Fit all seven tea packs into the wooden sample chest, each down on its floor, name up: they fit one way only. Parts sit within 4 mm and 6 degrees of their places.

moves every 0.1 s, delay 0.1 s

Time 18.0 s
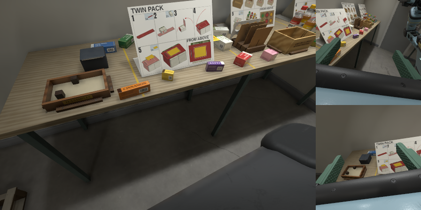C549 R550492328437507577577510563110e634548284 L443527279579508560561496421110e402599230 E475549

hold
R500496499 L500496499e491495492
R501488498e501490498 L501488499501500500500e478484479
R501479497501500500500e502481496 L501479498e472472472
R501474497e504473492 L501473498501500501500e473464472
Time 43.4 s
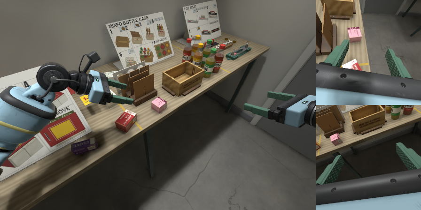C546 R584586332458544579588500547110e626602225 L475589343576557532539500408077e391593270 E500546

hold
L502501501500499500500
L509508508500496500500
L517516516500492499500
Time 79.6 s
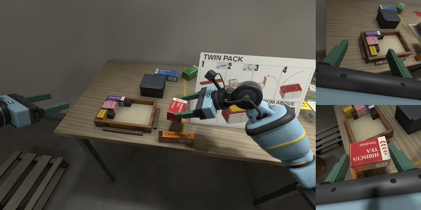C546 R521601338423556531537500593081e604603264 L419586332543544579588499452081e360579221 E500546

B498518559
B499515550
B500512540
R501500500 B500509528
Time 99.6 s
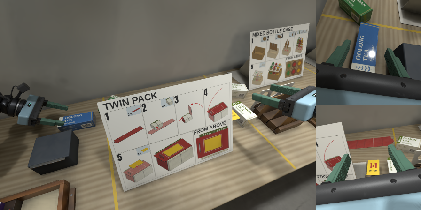C546 R584577333457537582588500547078e634593224 L408618341579558521525501403073e375589253 E500546

L518518505
L509517503500500500496
L503512501
L501505500
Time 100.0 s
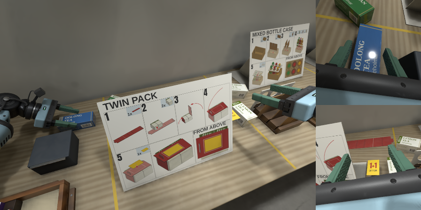C546 R584577333457537582588500547078e634593224 L415625343579558520525500403066e379593255 E500546

hold
hold
L500500500500500500485
hold
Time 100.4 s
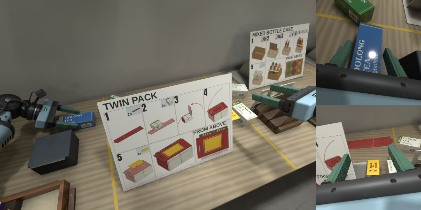C546 R584577333457537582588500547078e634593224 L415626343579558520525500403059e379593255 E500546

hold
hold
L500493500
L500480500
L500466502500498500500
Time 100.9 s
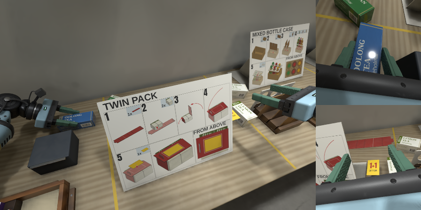C546 R584577333457537582588500547078e634593224 L415624343579558520525500403054e379593254 E500546

L500458504500495500500
L500453507500492500500
L499452509500489500500
L499455513500486500500
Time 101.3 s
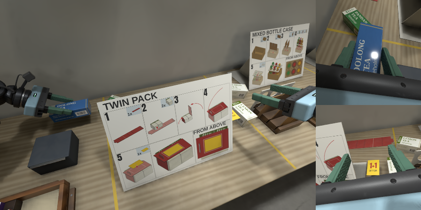C546 R584577333457537582588500547078e634593224 L415606346577558527534500406054e375588254 E500546

L499462515499484499500
L500475515499483499500e497496498
L500490513500484499500
L500500511500487499500
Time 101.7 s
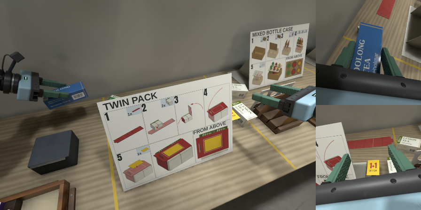C546 R584577333457537582588500547078e634593224 L415592352567558547557499418054e372584253 E500546

L499503509500490500500
L500504505500494500500
L500503502
L499501501501499500500
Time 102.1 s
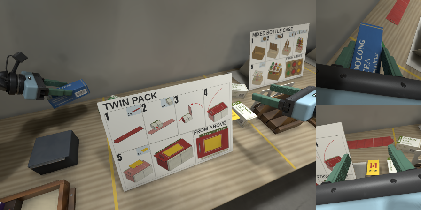C546 R584577333457537582588500547078e634593224 L415593355562558553565499424054e371584252 E500546

L500499500
L500500499500500500500
B499499501
L500500500 B497496505
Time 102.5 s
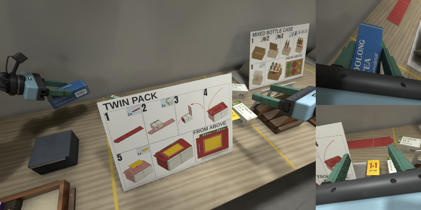C546 R584577333457537582588500547078e634593224 L414593355562557554565500424054e371584251 E500546

B495492510
B492488516
B489484521
B487480526
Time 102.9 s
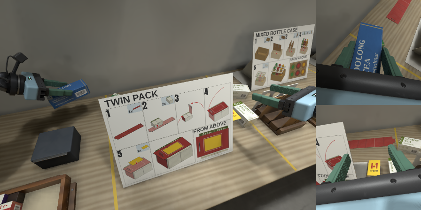C546 R584577333457537582588500547078e633593223 L415593355562557553565499424054e371584253 E500546

B485477531
L501499500 B483473535
B481470539
B479467542
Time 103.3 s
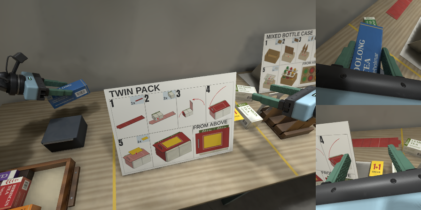C546 R584577333457537582588499547078e633593223 L415593355562557553565499424054e371584254 E500546

B478465545
B477463548
B477462550
B476461551
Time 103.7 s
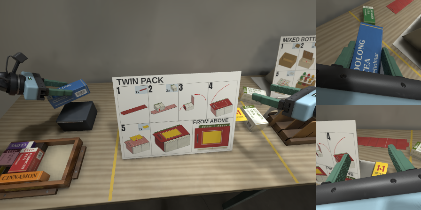C546 R584577333457537582588500547078e634593224 L415593355562557553565500424054e371584252 E500546

B475460552
B475460552
B476461551
B476462550
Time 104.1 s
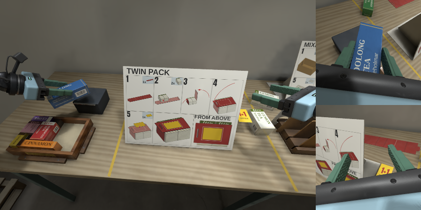C546 R584577333457537582588500547078e632593223 L415593355562557553565500424054e370584256 E500546

B477463548
B478464546
B479466544
B481469540
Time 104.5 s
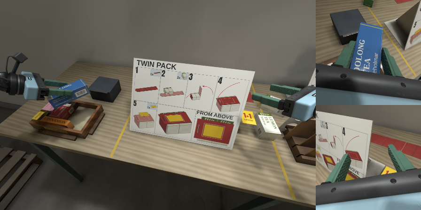C546 R584577333457537582588500547078e632593223 L415593355562557553565500424054e370584255 E500546

B483473536
B484476532
B486479528
B489483523
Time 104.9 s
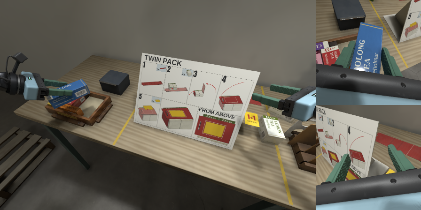C546 R584577333457537582588500547078e633593223 L415593355562557553565500424054e371584254 E500546

B491487517
B494491512
B497495507
hold
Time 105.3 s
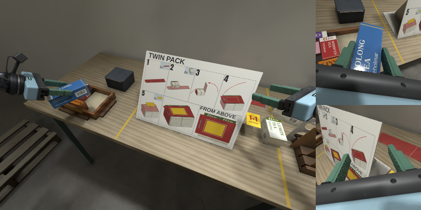C546 R584577333457537582588500547078e633593224 L414593355562557553565500424054e371584252 E500546

hold
hold
hold
hold
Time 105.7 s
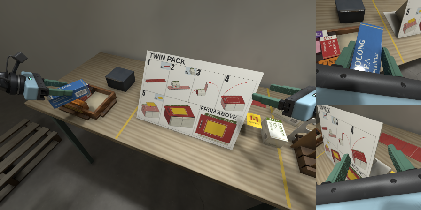C546 R584577333457537582588500547078e634593224 L415593355562557553565500424054e371584252 E500546

L504503506500496500500
L508508512500491500500
L513512517500487500500
L514514519500484500500
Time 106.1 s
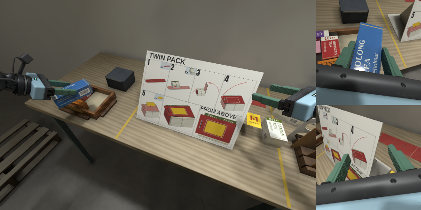C546 R584577333457537582588500547078e634593224 L417595358557557559572500430054e372585252 E500546

L515516520500483500500
L514517520500484499500
L512516518499485499500
L511515516499487500500
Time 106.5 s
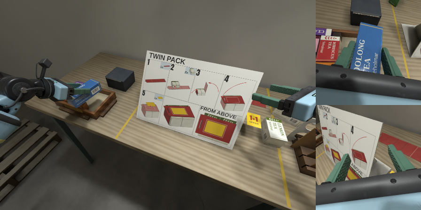C546 R584577333457537582588500547078e634593224 L423602367542557570586499449054e377590256 E500546

L509512512500490500500
L506509508500493500500
L503505504500496500500
hold
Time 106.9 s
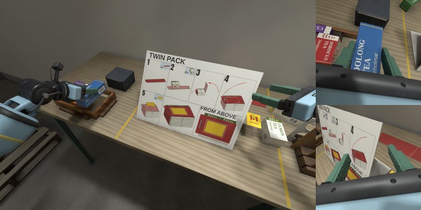C546 R584577333457537582588500547078e634593224 L427607372532557575592499461054e383594259 E500546

hold
hold
L504499501498500502500
L509500503496500503500
L508503503497501502500
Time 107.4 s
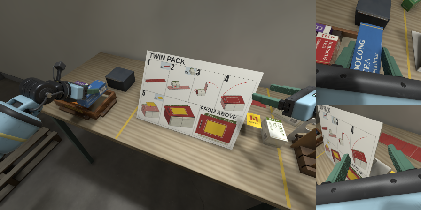C546 R584577333457537582588500547078e634593224 L428607372531559574592500462054e384594260 E500546

L504508502498501501500
L501510500
L501508500
L500508500
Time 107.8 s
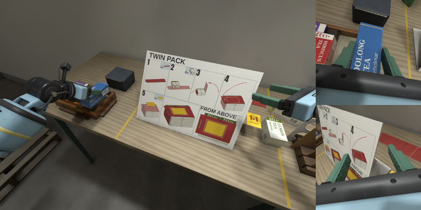C546 R584577333457537582588500547078e634593224 L430610373531562572592500461054e386594262 E500546

L499508500
L496506501
L494502502
L495501502
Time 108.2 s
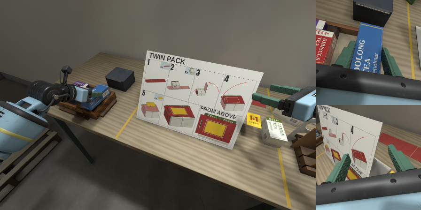C546 R584577333457537582588500547078e634593224 L429613373531562572592500461054e386595262 E500546

L499502501
L500504500
L500505501
L501504503
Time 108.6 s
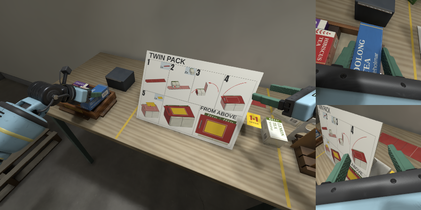C546 R584577333457537582588500547078e634593224 L428614374531562572592500461054e386595261 E500546

L503502506
L502500505
L501501502
L499504499503499499500
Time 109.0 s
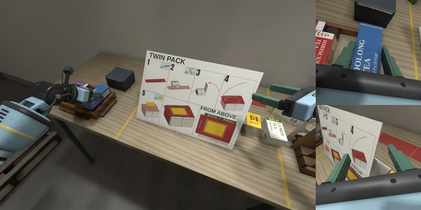C546 R584577333457537582588500547078e634593224 L429615375531562572592500461054e387595263 E500546

L499506497506499498500
L499505497505500498500
hold
hold
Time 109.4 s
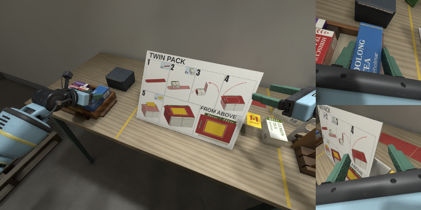C546 R584577333457537582588500547078e634593224 L428617375532557576592501461054e387598260 E500546

hold
L500504500
L500509499499500501500
L501512499498499501500
L501511499
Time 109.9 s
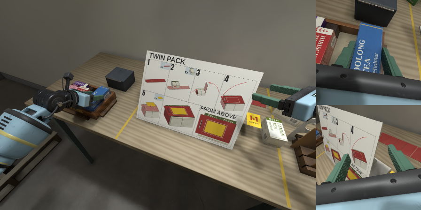C546 R584577333457537582588500547078e634593224 L429619375531557576592501461054e387598259 E500546

L501507499
L500503499499500500508
hold
hold
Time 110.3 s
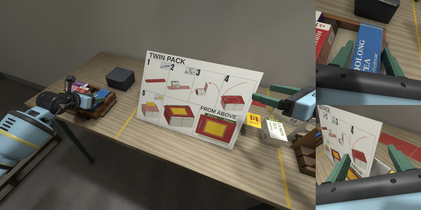C546 R584577333457537582588500547078e634593224 L429622374531559575592500462062e388599259 E500546

L500500500
L500498500
L499488498
L496477494501501500505
L491470486501502500500
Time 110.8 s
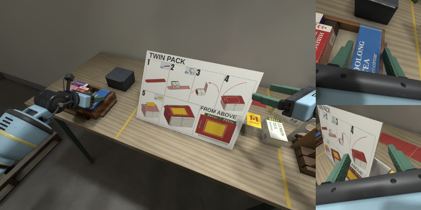C546 R584577333457537582588500547078e634593224 L428617373531558575592501461067e386598259 E500546

L485468478501504500508
L478469471501506499500
L474472466501507499504
L474476465502507499500
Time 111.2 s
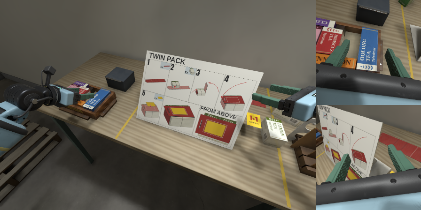C546 R584577333456537582588500547078e634593224 L421606363536557574590500456079e377592253 E500546

L476479467502507499500
L480484474501506499500
L485489482501505499500
L493496490
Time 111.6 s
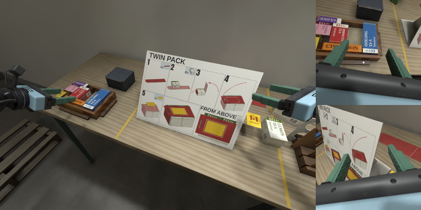C546 R584577333456537582588500547078e634593224 L411597351543555572586500448079e365582239 E500546

L498499497
hold
hold
B501500499
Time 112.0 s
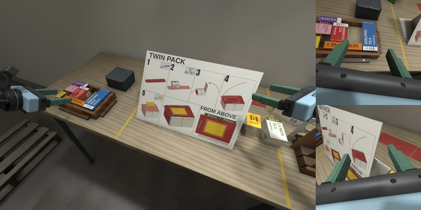C546 R584577333456537582588500547078e634593224 L410597349544554571585500447079e363580236 E500546

B507499493
B519497481
B534494466
B546491454
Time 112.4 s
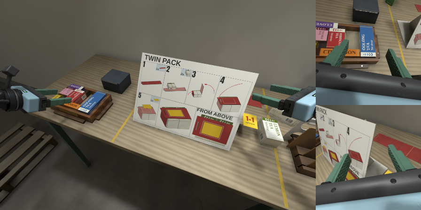C546 R584577333457536582588499547078e634593225 L410596349545554571585500447079e363580235 E500546

B554488446
B559487441
B560487440
B558487442
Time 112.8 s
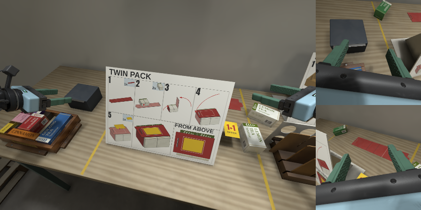C546 R584577333457537582588499547078e634593224 L410597349545554571585500447079e363580237 E500546

B551489448
B542491457
B530494469
B517497483
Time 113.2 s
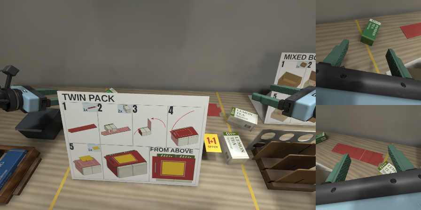C546 R584578332456537582588500547078e633593223 L410597349544555571585500447079e362580232 E500546

hold
hold
hold
hold
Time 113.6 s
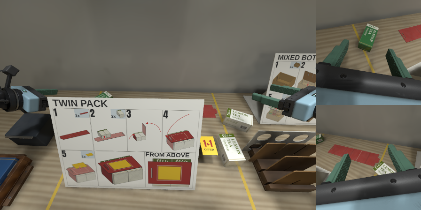C546 R584577333456537582588500547078e634593224 L410597349544554571585500447079e363580237 E500546

hold
hold
hold
hold
